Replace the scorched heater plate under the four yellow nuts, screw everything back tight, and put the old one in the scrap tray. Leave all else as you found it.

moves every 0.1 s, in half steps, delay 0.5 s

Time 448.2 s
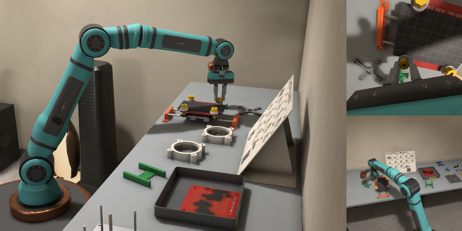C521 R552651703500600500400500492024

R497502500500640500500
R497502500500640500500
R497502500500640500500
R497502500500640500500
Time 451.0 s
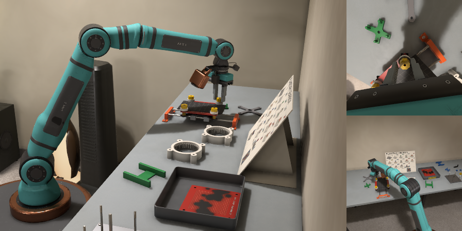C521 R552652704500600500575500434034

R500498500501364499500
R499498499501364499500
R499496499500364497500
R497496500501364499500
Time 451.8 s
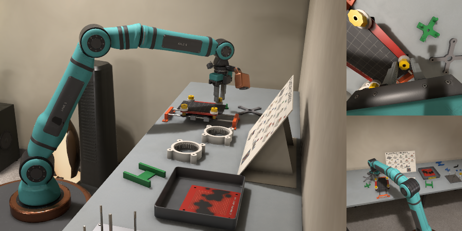C521 R552652703499600500563501578034

R499496499501364499500
R499496499500364500500
R499496499500364500500
R499498499500364500500
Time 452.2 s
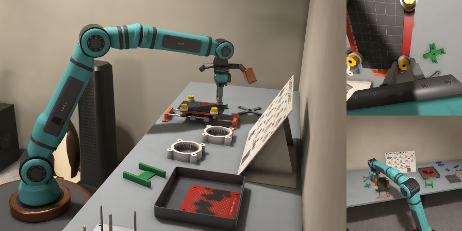C521 R552651704500600499487501599034

R499498499501364501500
R497496500501364501500
R497496500500364500500
R499498501500364500500
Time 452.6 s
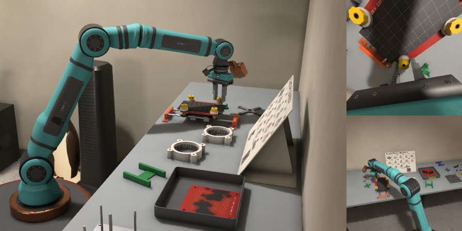C521 R552651703501600500420501560034

R499498499500364500500
R500498500499364501500
R499498499499384501500
R497496500500426500500
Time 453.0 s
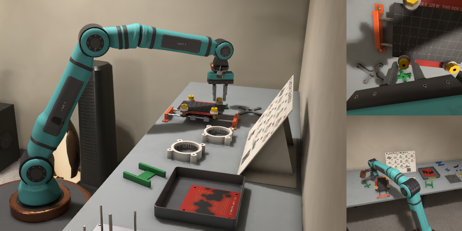C521 R552651703500600500401500483034

R497496500500468500486
hold
R499498499
hold
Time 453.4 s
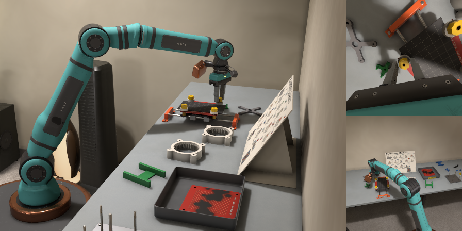C521 R552652703500600501444501417034

hold
R499498499500500500494
hold
hold
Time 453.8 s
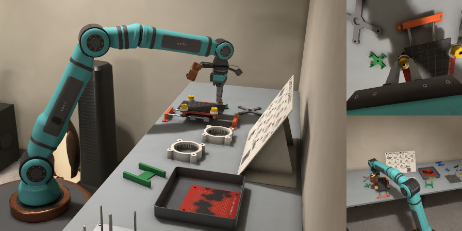C521 R552651703500600500473500404024

R500498500500546500500
R500498500500592500500
R500498500500632500500
R499498499500640500500
R499498499500642500500
R499498499500640500500
R499498499500640500500
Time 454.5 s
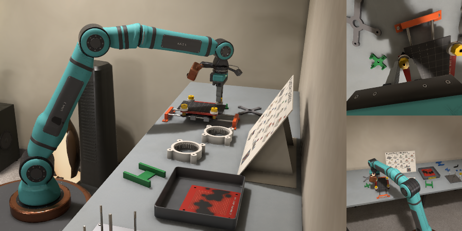C521 R552651704500600501462500407024

R497498497500640500500
R497498497500642500500
R497498497500642500500
R496498499500642500500
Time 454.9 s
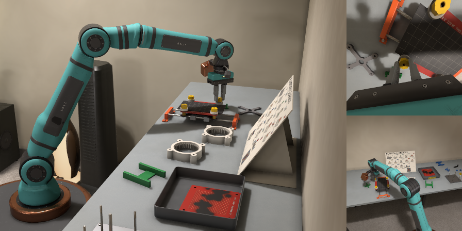C521 R552651704500600500407500464024

R496498499500640500500
R496498499500640500500
R496498499500640500500
R496498499500642500500
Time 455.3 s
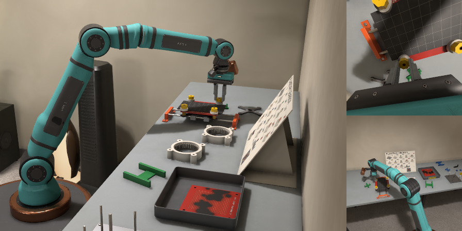C521 R552651704500600500411500545024

R494498500500642500500
R494498500500642500500
R494498500500640500500
R494498500500640500500
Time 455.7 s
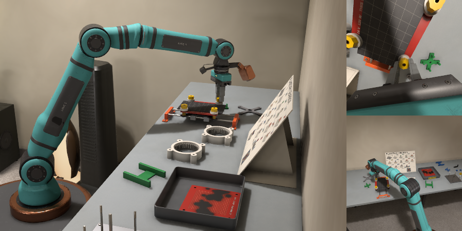C521 R552652703500600500473501596024

R494498500500640500500
R496498502500642500500
R496498502500642500500
R496498502500642500500
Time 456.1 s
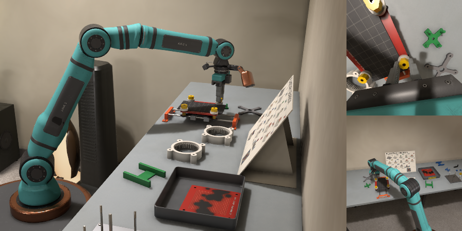C521 R552652703500600499553501585024

R496498502500640500500
R497498503501640499500
R497498503501634499500
R497498503500606500500
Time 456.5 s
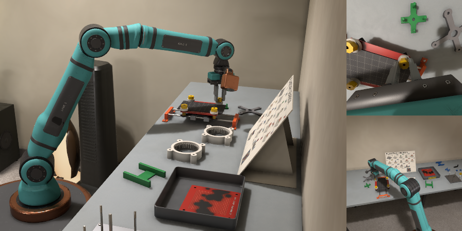C521 R552652703500600500598500518024

R499498501500570500500
R499498501500534500500
R499498501500512500510
hold
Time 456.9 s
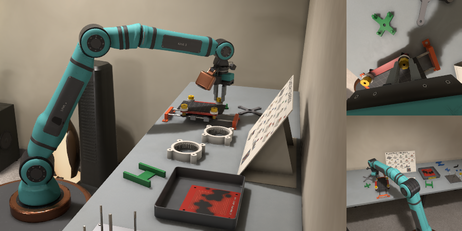C521 R552652703500600500579500439024

hold
hold
hold
hold
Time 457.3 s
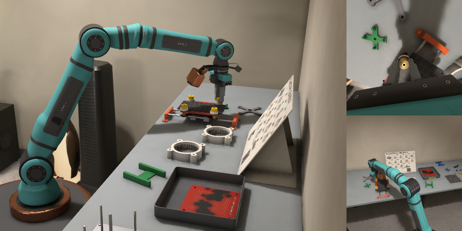C521 R552652703500600500549500413024

R497498500500492500500
R497498500500456500500
R497498500500412500500
R499498499500378500500
R499498499500366500500
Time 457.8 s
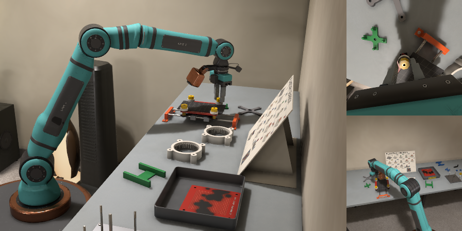C521 R552652703500600500548500413034

R499496499501364499500
R499496499501364499500
R499496499501364499500
R497498500499364499500
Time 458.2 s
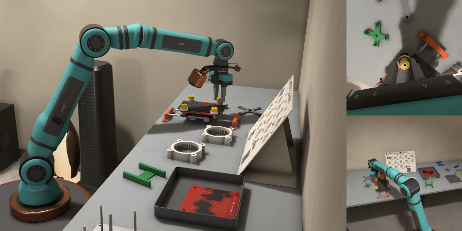C521 R552652704499600500565500424034

R499498501499364499500
R499498501499364499500
R499496499500364500500
R499498499500364500500
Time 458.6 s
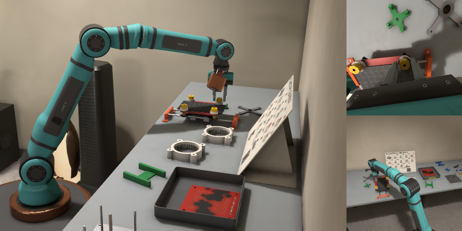C521 R552652703499600500600501494034

R499498499501364499500
R499498499501364499500
R499496499501364499500
R497496500500364500500
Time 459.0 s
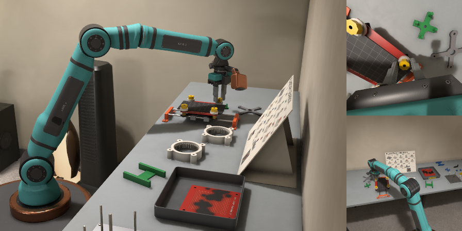C521 R552652704500600499574501568034

R497496500500364500500
R497498500500364500500
R499498499501364501500
R499498499501364501500
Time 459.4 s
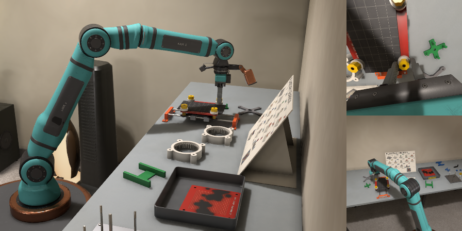C521 R552652703500600500502500600034

R499496499500364500500
R499496499500364500500
R497496500500364500500
R499498499500364500500
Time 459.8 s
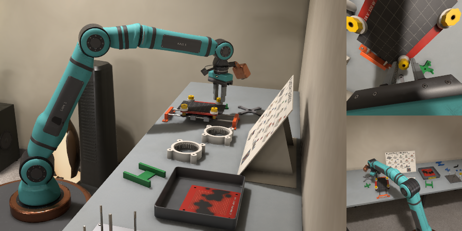C521 R552652704500600499429501571034

R500498500500364500500
R499496499500364500500
R497496500499366501500
R497498500499396501500
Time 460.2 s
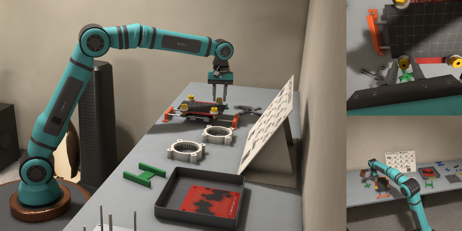C521 R552652703501600500400501498034

R497498500499440501486
R500498500500478500500
hold
hold
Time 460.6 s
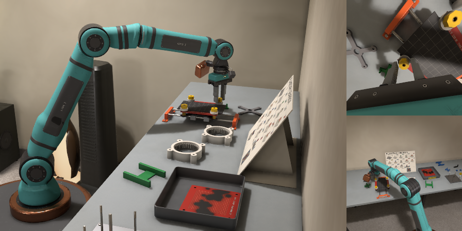C521 R552652703501600500432501427034

hold
R499498499500502500494
hold
hold
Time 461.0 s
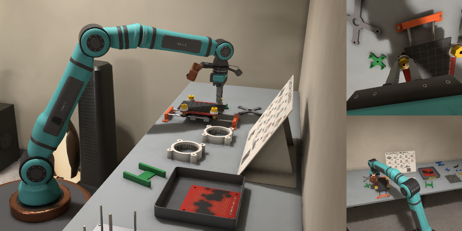C521 R552652703500600500473500404024

R500498500500546500500
R500498500500590500500
R500498500500628500500
R499498499500636500500
R499498499500640500500
R499498499500640500500
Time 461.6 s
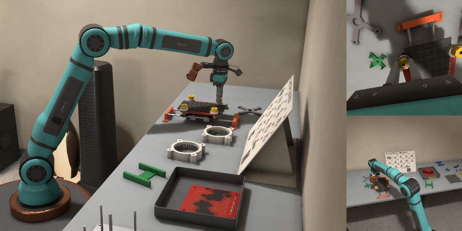C521 R552652703500600500472500404024

R499498499500640500500
R497498497500638500500
R497498497500638500500
R497498497500638500500
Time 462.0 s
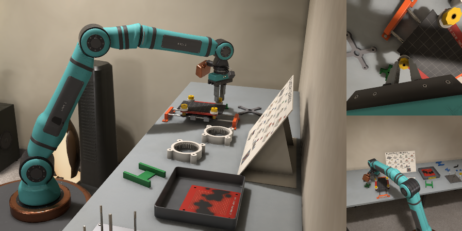C521 R552652704500600500417500445024

R496498499500640500500
R496498499500640500500
R496498499500640500500
R496498499500640500500
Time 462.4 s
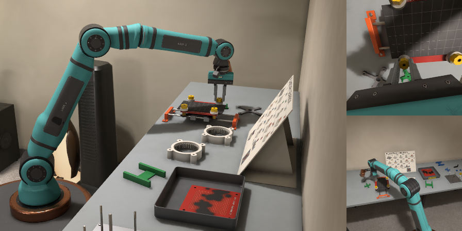C521 R552652704500600500403500523024

R496498499500638500500
R496498499500638500500
R494498500500638500500
R494498500500640500500
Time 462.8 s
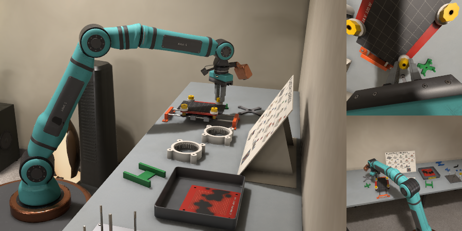C521 R552652704500600500451500587024

R494498500500640500500
R494498500500640500500
R496498502500638500500
R496498502500638500500
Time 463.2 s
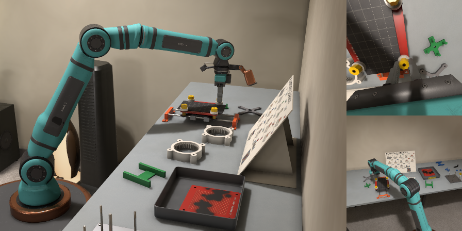C521 R552652703500600500529500596024

R496498502500638500500
R496498502500640500500
R497498503500640500500
R497498503500640500500
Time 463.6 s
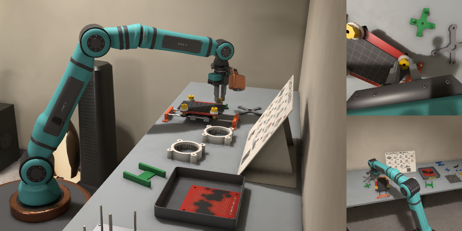C521 R552652703500600500590500543024

R497498503500618500500
R499498501500584500500
R499498501500546500500
R499498501500520500510
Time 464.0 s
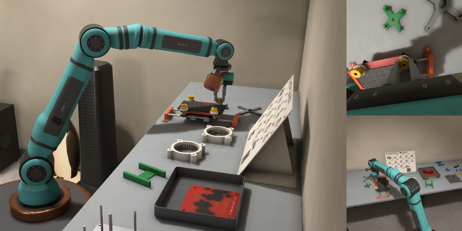C521 R552652703500600500593500464024

hold
hold
hold
hold
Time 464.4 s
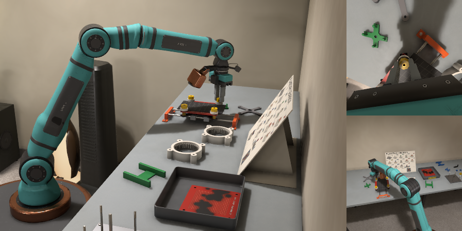C521 R552652703500600500553500415024

R497496500500472500500
R497496500500428500500
R499496499500388500500
R499498499500368500500
R499498499500364500500
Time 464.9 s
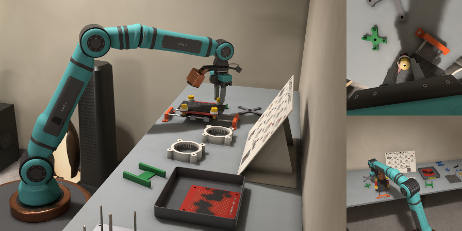C521 R552652704500600500548500412034

R497498500501364499500
R497496500501364499500
R499496499501364499500
R499496499499364499500
